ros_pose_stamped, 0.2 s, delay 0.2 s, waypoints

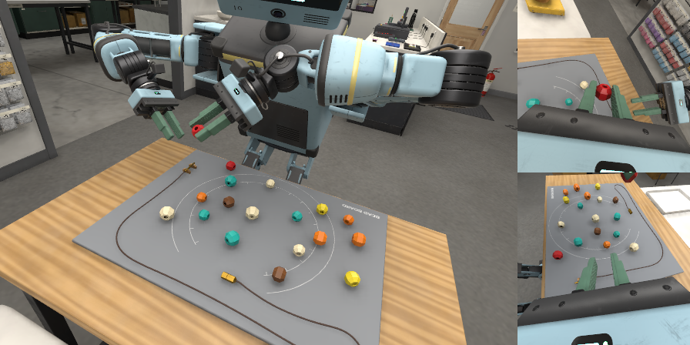R 452 -122 133, 24 78 -57, 96 -10 26, 26. L 522 2 209, 56 -57 -60, -55 -80 24, 26. Base. Camera 961 307 475, -78 -29 -56, -42 90 11
right_pose: {position: {x: 0.4520, y: -0.1216, z: 0.1327}, orientation: {x: -0.620, y: -0.635, z: -0.410, w: 0.213}}
right_gripper: {position: 0.0260}
left_pose: {position: {x: 0.5215, y: 0.0024, z: 0.2094}, orientation: {x: 0.867, y: -0.216, z: 0.382, w: 0.236}}
left_gripper: {position: 0.0263}
base: {forward: 0.0000, left: 0.0000, turn_left: 0.000}

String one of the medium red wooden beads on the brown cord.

right_pose: {position: {x: 0.4361, y: -0.1181, z: 0.1174}, orientation: {x: -0.465, y: -0.827, z: -0.310, w: 0.068}}
left_pose: {position: {x: 0.5213, y: 0.0017, z: 0.2092}, orientation: {x: 0.868, y: -0.215, z: 0.380, w: 0.236}}
left_gripper: {position: 0.0008}
base: {forward: 0.0001, left: 0.0000, turn_left: 0.000}
